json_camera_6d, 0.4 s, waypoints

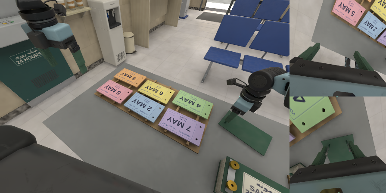R 399 82 543, 1 67 75, 76 -49 43, 69. L -252 -101 389, 0 67 74, 95 23 -20, 110. Base. Head 18 48. Camera 506, 0 -67 -74
{"right": {"position": [0.399, 0.082, 0.543], "rotation": [-0.654, -0.559, 0.509, 0.756, -0.494, 0.429], "gripper": 0.069}, "left": {"position": [-0.252, -0.101, 0.389], "rotation": [0.306, -0.709, 0.636, 0.952, 0.228, -0.204], "gripper": 0.110}, "base": [0.000, 0.000, 0.000], "head": [0.311, 0.839]}

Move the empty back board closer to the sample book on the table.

{"right": {"position": [0.399, 0.086, 0.547], "rotation": [-0.654, -0.558, 0.510, 0.756, -0.495, 0.428], "gripper": 0.093}, "left": {"position": [-0.253, -0.102, 0.387], "rotation": [0.306, -0.708, 0.636, 0.952, 0.228, -0.205], "gripper": 0.110}, "base": [0.000, 0.000, 0.000], "head": [0.311, 0.838]}
